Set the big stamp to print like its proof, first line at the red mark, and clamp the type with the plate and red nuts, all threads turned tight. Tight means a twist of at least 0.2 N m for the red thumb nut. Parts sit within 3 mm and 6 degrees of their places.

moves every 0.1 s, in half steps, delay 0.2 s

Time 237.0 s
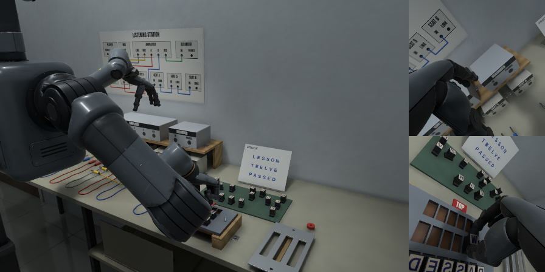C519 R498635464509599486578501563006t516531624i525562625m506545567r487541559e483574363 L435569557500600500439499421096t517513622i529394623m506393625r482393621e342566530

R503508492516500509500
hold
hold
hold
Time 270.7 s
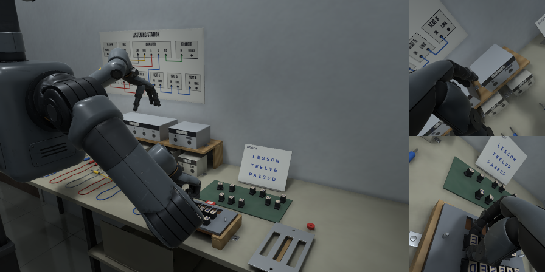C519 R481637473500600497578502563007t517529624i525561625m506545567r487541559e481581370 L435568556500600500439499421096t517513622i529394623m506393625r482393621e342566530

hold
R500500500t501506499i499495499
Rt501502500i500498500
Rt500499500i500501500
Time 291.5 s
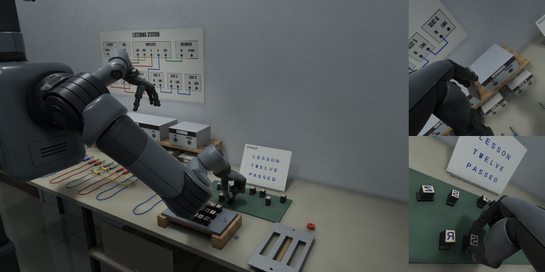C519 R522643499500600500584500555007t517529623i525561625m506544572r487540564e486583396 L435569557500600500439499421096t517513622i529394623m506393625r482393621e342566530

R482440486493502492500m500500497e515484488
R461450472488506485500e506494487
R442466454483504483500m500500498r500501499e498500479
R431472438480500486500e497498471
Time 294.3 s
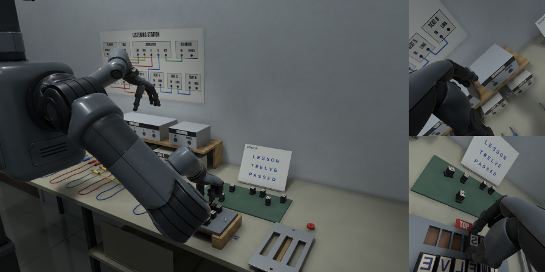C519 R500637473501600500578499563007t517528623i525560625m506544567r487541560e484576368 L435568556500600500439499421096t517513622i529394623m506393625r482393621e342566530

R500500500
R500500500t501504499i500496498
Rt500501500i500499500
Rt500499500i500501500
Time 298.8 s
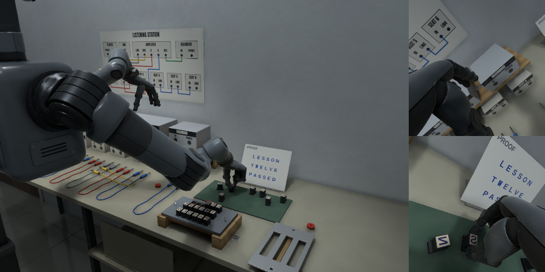C519 R526645522500600500580500560007t516529624i525561625m506544575r487540566e484580421 L435569557500600500439499421096t517513622i529394623m506393625r482393621e342566530

R499498498r500500497
R500486500t501507499m500500497r500500497
R500470500m500500497r500500497
R497452497499502498500e518488487
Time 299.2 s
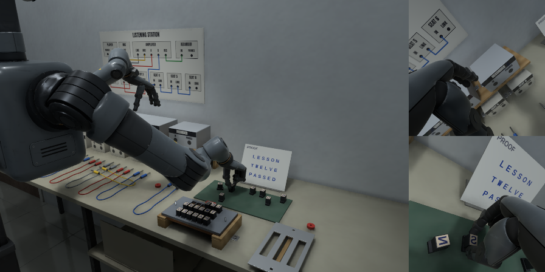C519 R526644522500600500580500560007t516529623i525560625m506544572r487540564e484579421 L435569557500600500439499421096t517513622i529394623m506393625r482393621e342566530

R492442490t501505499i499494499m500500497r500501498e521486481
R478450476495506493500e513496473
R462466461491508486500
R444474444487512482500
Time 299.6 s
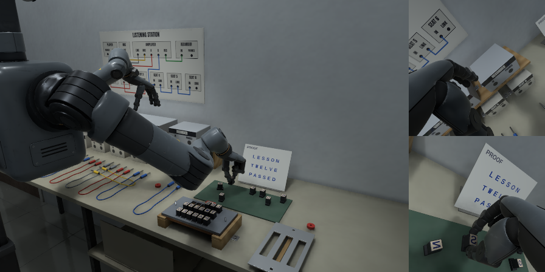C519 R523634520503600498581499558007t516529624i525561626m506544568r487541561e487578417 L435569557500600500439499421096t517513622i529394623m506393625r482393621e342566530

R436474433486512480500
R434480423485508484500
R435486416484502491500m500500499r500500499e503508445
R441492409485494501500e507502433
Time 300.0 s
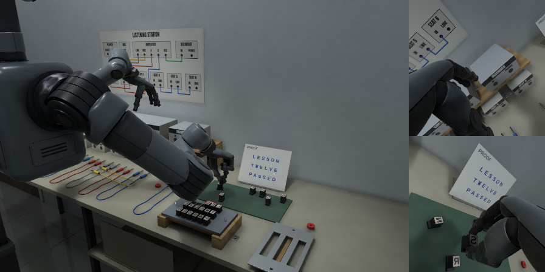C519 R511628506515598489585493552007t516529624i525560626m506544568r487541561e487581407 L435569557500600500439499421096t517513622i529394623m506393625r482393621e342566530

R449500406488488507500e504498421
R454504408489486511500e503492419
R460504417489486511500
R470504439490490508500
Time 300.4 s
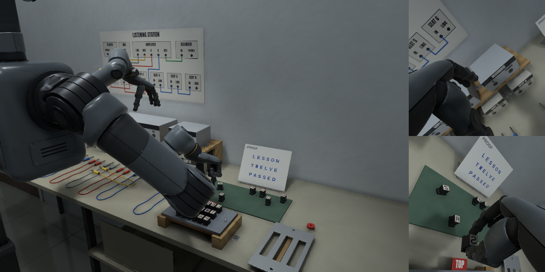C519 R499627486514597481581500559007t516529624i525560626m506544567r487541560e488581391 L435568557500600500439499421096t517513622i529394623m506393625r482393621e342566530

R479504463493494505500
R490504485
R498502494
R499500498498500501500
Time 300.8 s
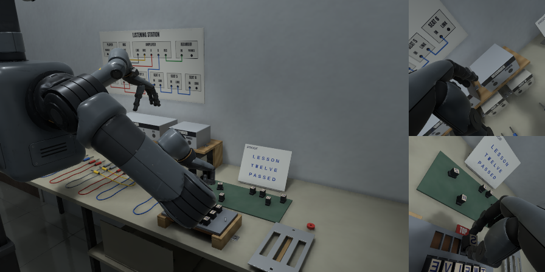C519 R494628477511597478578505563007t516529624i525560626m506544567r487541560e487579383 L435569556500600500439499421096t517513622i529394623m506393625r482393621e342566530

R500500500
R501502502
R503514501500502500500
R503526501502504499500
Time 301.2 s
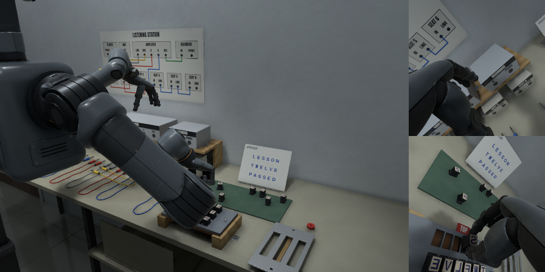C519 R494628477511597477578506563007t516529624i525560626m506544567r487541560e487580383 L435569556500600500439499421096t517513622i529394623m506393625r482393621e342566530

R501526502
R500520500
R498512501
R498508501
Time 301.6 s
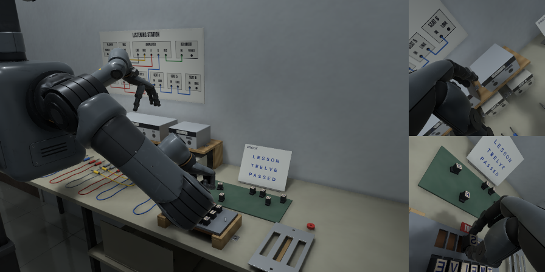C519 R495633477511597478579505561007t516529624i525560626m506544567r487541560e486581383 L435569557500600500439499421096t517513622i529394623m506393625r482393621e342566530

R500504504
R500502504503500501500
R501504497516500507500
R504508488528500511500
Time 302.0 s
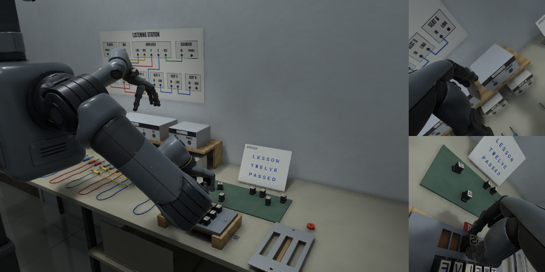C519 R495634478511597478579505561007t516529624i525560626m506544567r487541560e486582384 L435569557500600500439499421096t517513622i529394623m506393625r482393621e342566530

R507510484531500514500
R506510487527500513500e495482448
R504508494514500509500t502506499
hold
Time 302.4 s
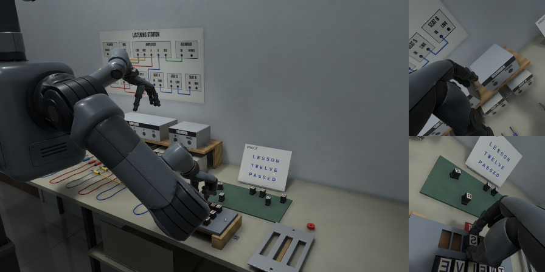C519 R495636476502600498578500562007t516529624i525560626m506544567r487541560e484579372 L435568556500600500439499421096t517513622i529394623m506393625r482393621e342566530

R500500500
hold
Rt501505499i499496498
Rt500501500i500499500
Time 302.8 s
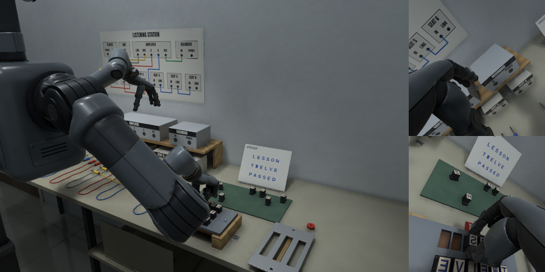C519 R495637476500600500578500562007t516529624i525560626m506544567r487541560e484578371 L435569557500600500439499421096t517513622i529394623m506393625r482393621e342566530

Rt500499500i500501500
Rt500498500i500501500
Rt500498500i500502500
Rt500498500i500502500
Rt500497500i500504500
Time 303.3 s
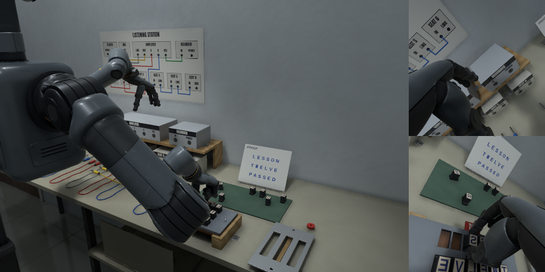C519 R495637476500600500578500562009t516527624i525562626m506544567r487541560e484578371 L435569557500600500439499421096t517513622i529394623m506393625r482393621e342566530

Rt500499500i500504500m500500504r500499503
Rt500501500m500500505r500499504
hold
Rr500500502
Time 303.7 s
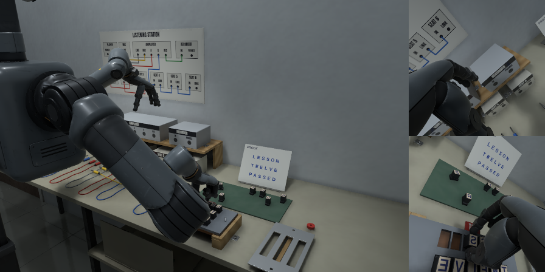C519 R495637476500600500578500562013t516525624i525566626m506544569r487540562e484578371 L435569557500600500439499421096t517513622i529394623m506393625r482393621e342566530

Ri500499500m500500502r500500502
R499496498t501501500i500499499m500500502r500500502
R499482498m500500502r500500502
R502470499t500499500i500501500m500500502
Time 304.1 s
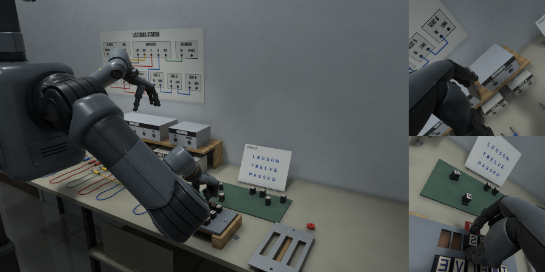C519 R495636476500600500578500562012t516526624i525566625m506544573r487540565e484578370 L435569557500600500439499421096t517513622i529394623m506393625r482393621e342566530

R510468505500502500500t500498500i500502500
R523472510497502499500
R548482520492504501500
R573494530488506502500
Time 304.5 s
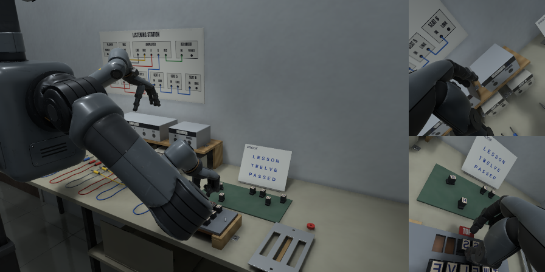C519 R498630477500600499579500561014t517525624i525567625m506544575r487540566e486576371 L435568556500600500439499421096t517513622i529394623m506393625r482393621e342566530

R594498539486506503500
R605500543485506501500
R608504542489504500500e527484569
R609512538494498500500
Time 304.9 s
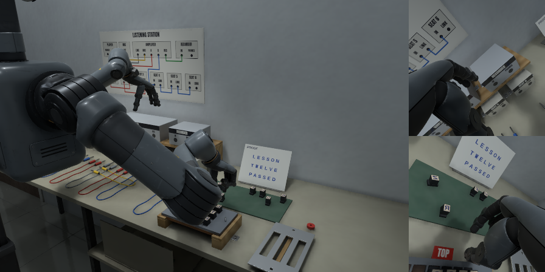C519 R517629484498599489582508557014t517525624i525567625m506544575r487540566e491575384 L435569557500600500439499421096t517513622i529394623m506393625r482393621e342566530

R607522532504490499500
R603530529512484498500
R597536525516480498500
R590534521518480497500
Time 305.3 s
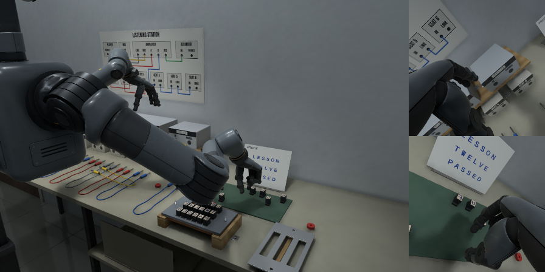C519 R540634491498599490578508562014t517525624i525567625m506544575r487540566e495572395 L435569557500600500439499421096t517513622i529394623m506393625r482393621e342566530

R567526513514484497500
R540518508509490496500
R519508504
R504502500
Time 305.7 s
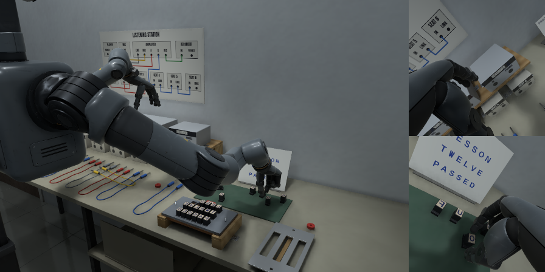C519 R555639495500600499570501571014t517525624i525567625m506544575r487540566e495572401 L435569557500600500439499421096t517513622i529394623m506393625r482393621e342566530

hold
hold
R503506501
R506514504
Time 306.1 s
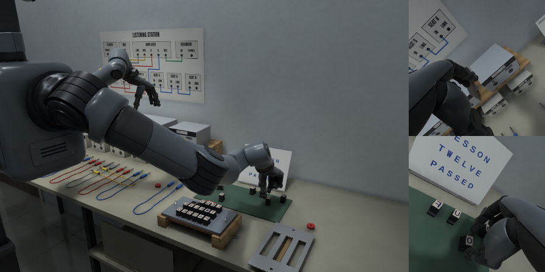C519 R555639495500600500570500571014t517525624i525567625m506544575r487540566e495572401 L435569557500600500439499421096t517513622i529394623m506393625r482393621e342566530

R506520504
R505522502
R504520500
R503516501t500505500i500497500
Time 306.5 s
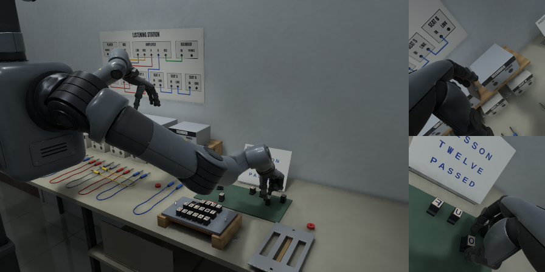C519 R557643496500600500570500571014t517525624i525567625m506544575r487540566e494573404 L435569557500600500439499421096t517513622i529394623m506393625r482393621e342566530

R500510500t500507500i499495500
hold
Rt500506500i499495500
Rt500502499i500498499
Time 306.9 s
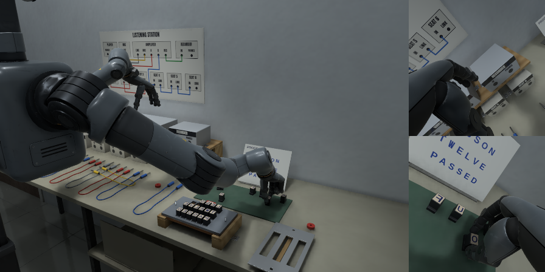C519 R557645496500600500570500571007t517530624i525564625m506544575r487540566e494573405 L435569557500600500439499421096t517513622i529394623m506393625r482393621e342566530

Rt501505498i500495498m500500498r500500498
R500498500m500500497r500500497
R500482500t501506499i500494499m500500497r500500497
R499462498m500500497r500500497
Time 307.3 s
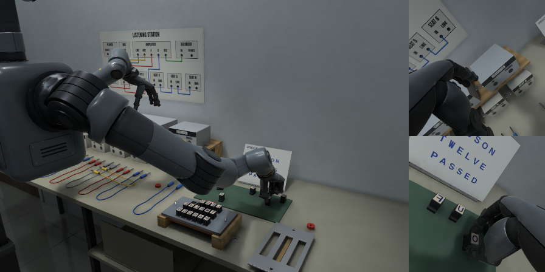C519 R557645496500600500570500571006t517531623i525563625m506544573r487540565e494573405 L435569557500600500439499421096t517513622i529394623m506393625r482393621e342566530

R492446495m500500497r500500497
R478440493499498498500m500500497e515480462
R449452485499494492500e509488445
R419468478498492488500m500500498r500501499e498498432
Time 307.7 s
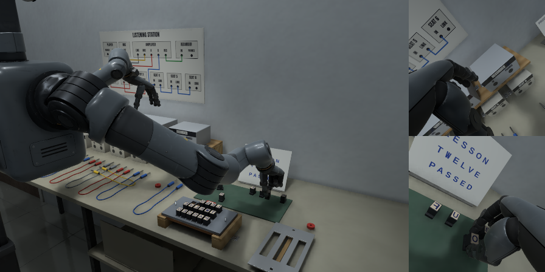C519 R555635496501600500570499572005t516531624i525563625m506544569r487540561e496570399 L435569557500600500439499421096t517513622i529394623m506393625r482393621e342566530

R397474471496490484500
R385474469496490484500
R379480469493496488500
R378488472490504491500
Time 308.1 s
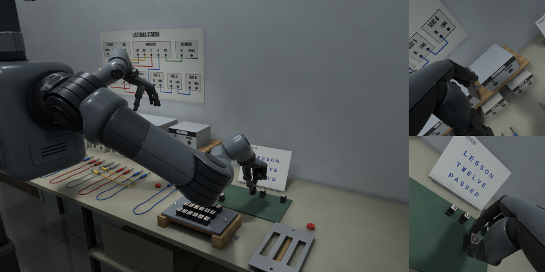C519 R535629490512599498564493576005t516531624i525563625m506544567r487541560e494571384 L435569556500600500439499421096t517513622i529394623m506393625r482393621e341565530

R379496474486512497500
R379502476484518502500e483528511
R384504478482520505500
R393504479484518504500
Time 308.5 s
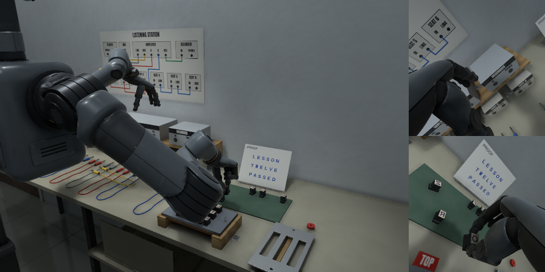C519 R509627484516598488570498572005t516531624i525563625m506544567r487541560e490576381 L435569556499600500439499421096t517513622i529394623m506393625r482393621e342566530

R419502484487514505500
R446502488491510504500
R473502496
R491502499
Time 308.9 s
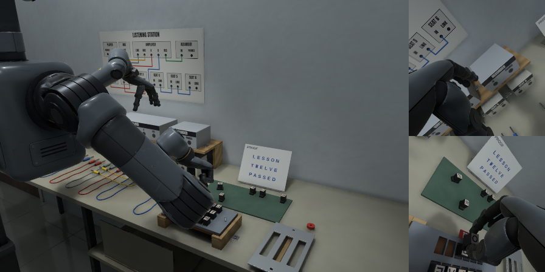C519 R491628480511597478577505564005t516531624i525563625m506544567r487541560e486582386 L435568557500600500439499421096t517513622i529394623m506393625r482393621e342566530

hold
hold
R498514501500502500500
R496528501501504497500
R498530501
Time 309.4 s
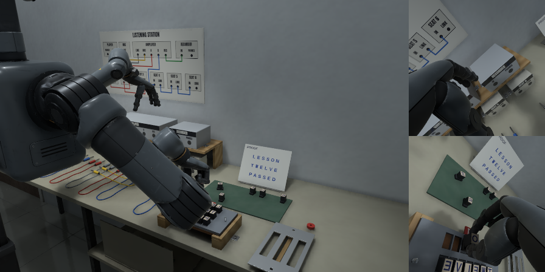C519 R490628480511597478577506563005t516531624i525563625m506544567r487541560e485583386 L435569557500600500439499421096t517513622i529394623m506393625r482393621e342566530

R498522501
R500514500
R500508500
R497504503
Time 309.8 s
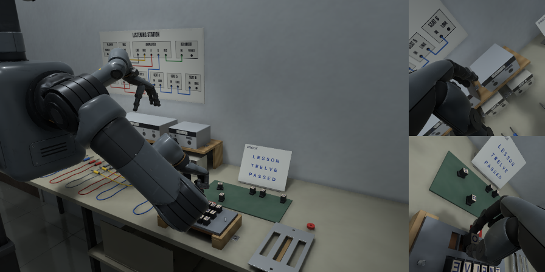C519 R489634480512597478578505562005t516531624i525563625m506544567r487541560e483584386 L435569557500600500439499421096t517513622i529394623m506393625r482393621e342566530

R498502505503500501500
R501504497515500505500
R504508488528500511500e501486442
R507510484531500514500
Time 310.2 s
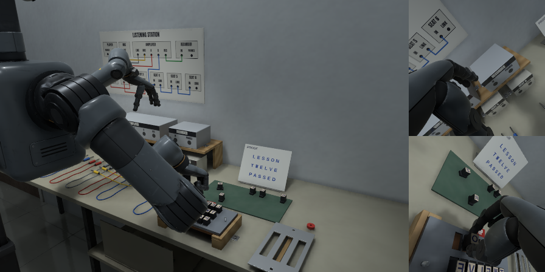C519 R489635481511597480578504562005t516531624i525562625m506544567r487541560e483584384 L435569557500600500439499421096t517513622i529394623m506393625r482393621e341566530

R508510486527500513500
R504506494516500509500
hold
R500500500
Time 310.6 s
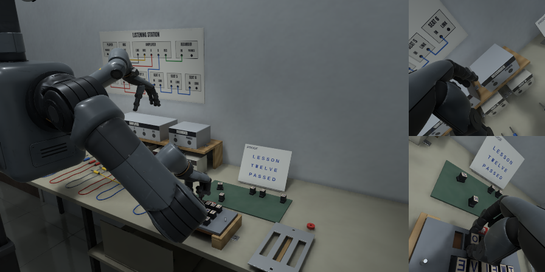C519 R490637478502600500578499562005t516531624i525563625m506544567r487541560e482581373 L435568556500600500439499421096t517513622i529394623m506393625r482393621e342566530

hold
hold
hold
Rt501503499i500497499
